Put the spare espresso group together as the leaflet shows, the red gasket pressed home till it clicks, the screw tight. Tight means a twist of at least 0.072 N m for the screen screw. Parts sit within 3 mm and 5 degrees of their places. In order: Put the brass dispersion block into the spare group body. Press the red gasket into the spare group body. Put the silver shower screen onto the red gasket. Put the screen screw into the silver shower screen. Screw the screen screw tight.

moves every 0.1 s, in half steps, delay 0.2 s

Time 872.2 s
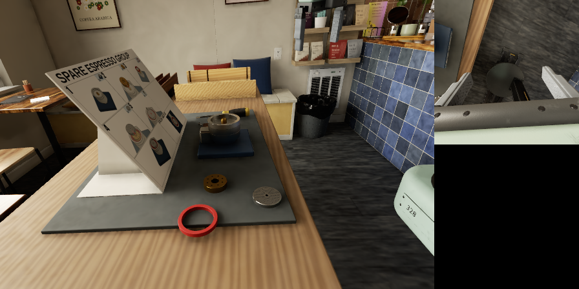C528 R565519414504599511590492542110e635445355

hold
R492504493
R479512482500502500500
R463524468501512503500
R447534453500524506500
R437538444500538511500
R434540440501554515500
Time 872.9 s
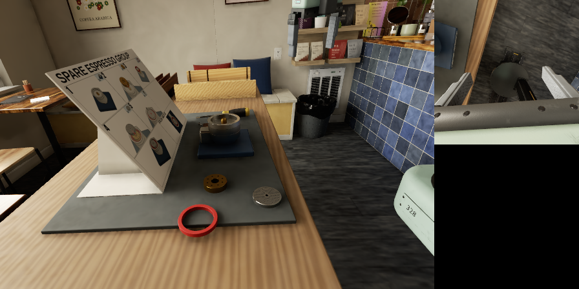C528 R557524407503599511594494533110e629442353

R434540440498564516500
R437538446498568518500
R440536449495572520500
R445534451493572519500
R447532453493572519500
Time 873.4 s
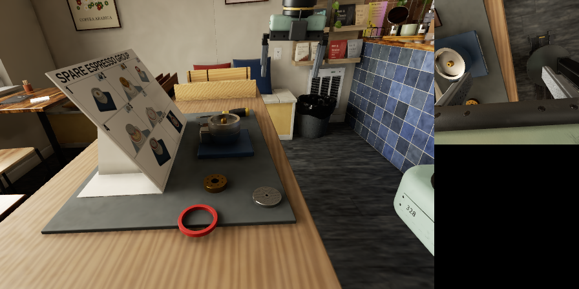C528 R539535391493599511596509473110e613436344

R448530456493572521500
R450530457491570520500
R450532455487570519500
R447532453485572518500
R445534453485572518500
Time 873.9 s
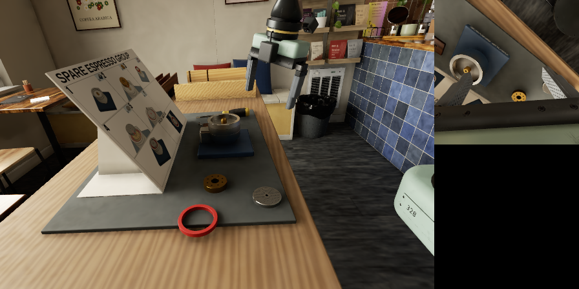C528 R525544378483598511553518417110e601434340

R442536449485570518500
R437538444483568519500
R436540441483560517500
R437540444485550514500e443516518
R442534449488536509500e447520524
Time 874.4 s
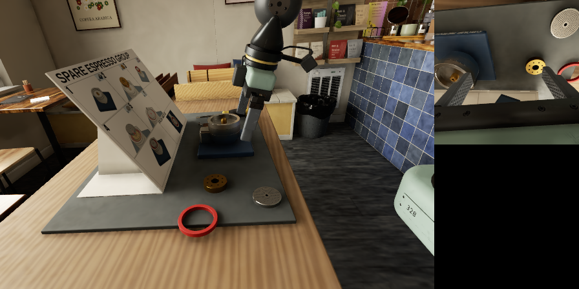C528 R508554364473596510489508401110e588436344

R452528457494522506500e453520524
R465522466496512505500e464516517
R476516479e473512511
R485508488e483506507
Re495502502
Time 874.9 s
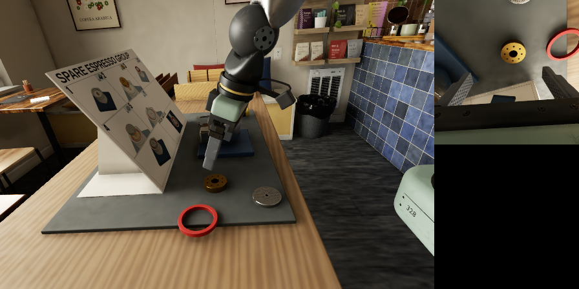C528 R496562353470595510469500405110e577441349

R501500498
hold
R500500500500502500460
R498508499500502500460
R496520499500500500471e487512519
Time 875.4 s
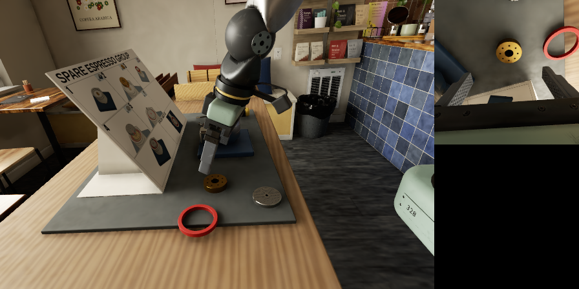C528 R495562353470595510468500405095e576441349

R494536498500498500500e477522530
R492548497e467528533
R492548493500498500500e466530530
R495542496e472526526
R498530499e480520520
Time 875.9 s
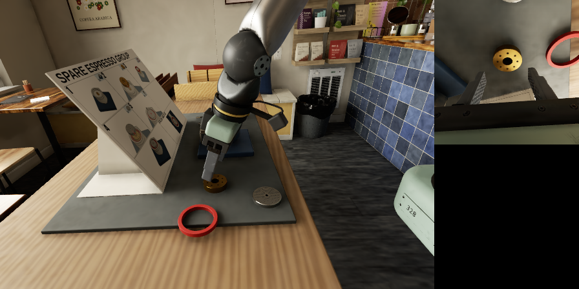C528 R493572352470595510469500405066e569447356

R500520500e488514515
R500510500e495508509
hold
R500500500
hold
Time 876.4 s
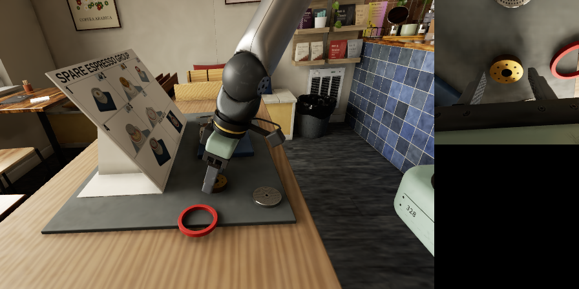C528 R493577351470595510470500405066e566451360

R500500500500500500492
hold
R500500500500500500492
hold
R500500500500500500492
hold
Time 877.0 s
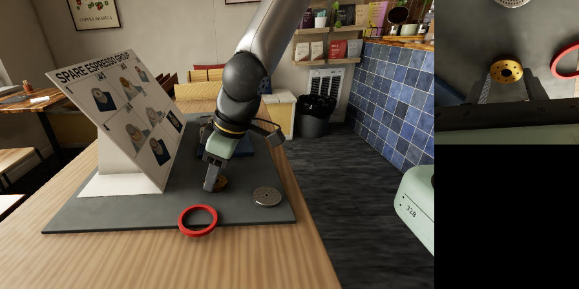C528 R493577351469595510470500405051e566451360

hold
R500490500
R499474502e526496518
R502450513500504500500e545490522
R505430534500508500500e560480511
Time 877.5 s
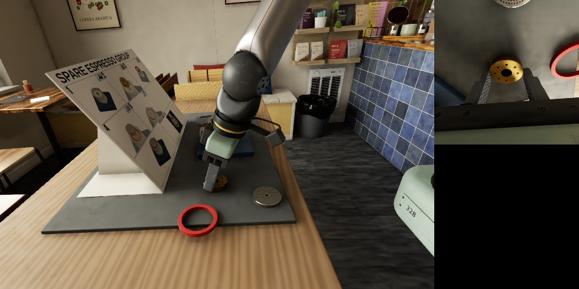C528 R493576351470595510470500405051e568450361

R509426552500512500500e564478504
R511436570498518499500e557484506
R514446581498524499500e549492507
R513454589500526500500e540494506
R515460590502524501500
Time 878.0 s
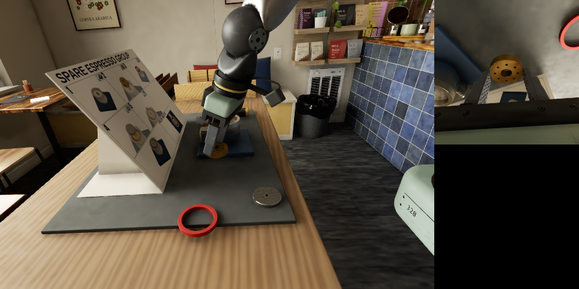C528 R495558365471595513458500409051e584446363

R513466588502522501500
R512472581500518500500
R511476572500514500500
R510482561502510501500
R509488548502506501500
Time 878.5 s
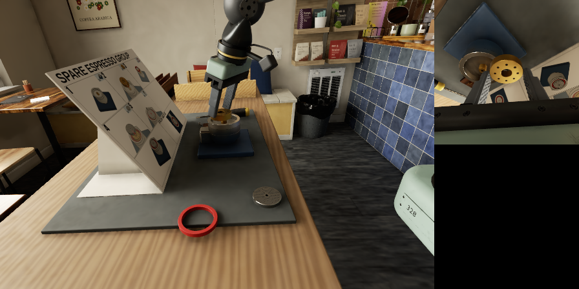C528 R499549389475595518440500420051e591447367

R506494536
R504502525
R502502513500500500492
hold
hold
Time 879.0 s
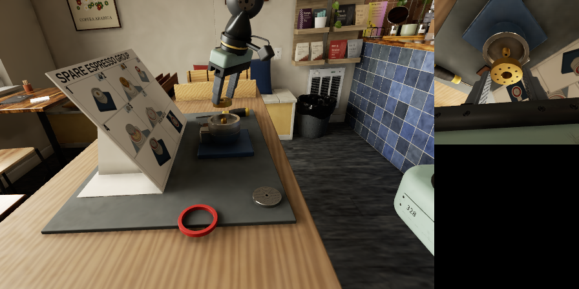C528 R501547400475595520437500422050e593448370

hold
hold
hold
R501512498502500501500
R500524494503500503500
R500530494503500503500
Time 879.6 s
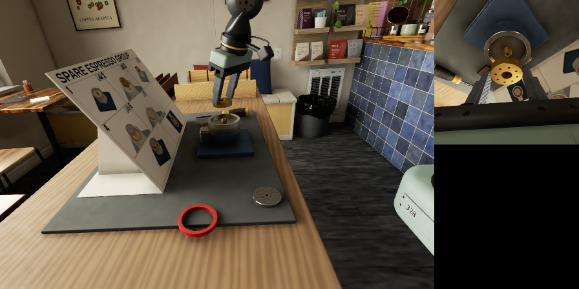C528 R501548400475595520437500422050e593449370

R502530494503500503500
R501528496
R501524498
R500520500
R500514500
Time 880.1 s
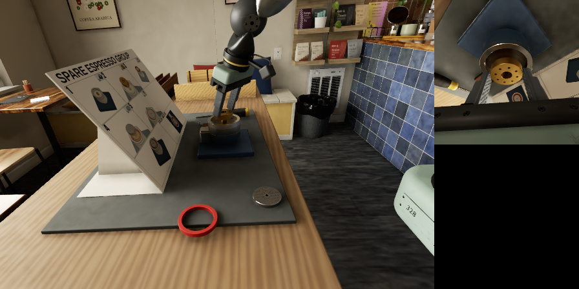C528 R501556398473594522437500422050e590449371

R500510500
R500506500
hold
hold
R500500500500500500510
